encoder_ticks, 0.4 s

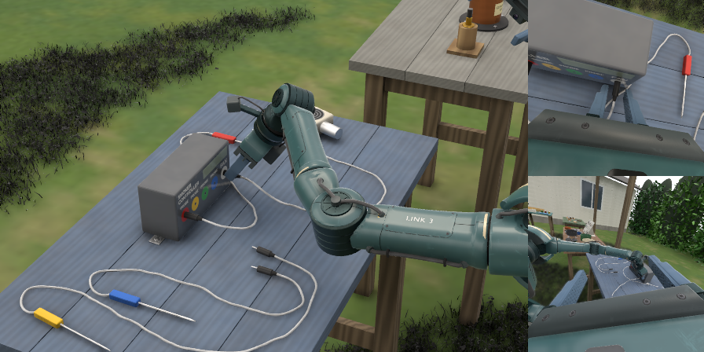R joints 59 36 -9 111 -64 73 -42, 406 -115 350, 9 99 -7, 91 -6 42, 110. L joints 82 31 -71 67 -131 81 56, 691 271 60, 53 23 -82, 38 -92 -1, 28. Torso joints 258. Base. Camera -410 1193 991, 62 -56 -55, -68 -74 -1
2716,2457,1947,3308,1315,2881,1575,110,2981,2401,1235,2811,554,2966,2684,28,258,0,0,2048

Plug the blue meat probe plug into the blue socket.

2716,2457,1947,3308,1315,2881,1575,110,2976,2536,1264,3036,587,3050,2740,28,258,0,0,2048
